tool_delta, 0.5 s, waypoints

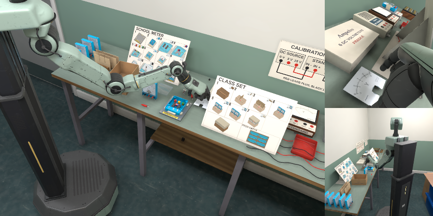R 247 1073 1257, 14 97 22, 92 -4 -39, 68, tips 20 -3 149, 20 115 150, 8 52 90, -13 49 80. Base. Camera 1947, 2 68 73, 100 -2 0

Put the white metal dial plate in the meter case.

R499501504500500502501t500500500i500500500m500500500r500501500 B500500500
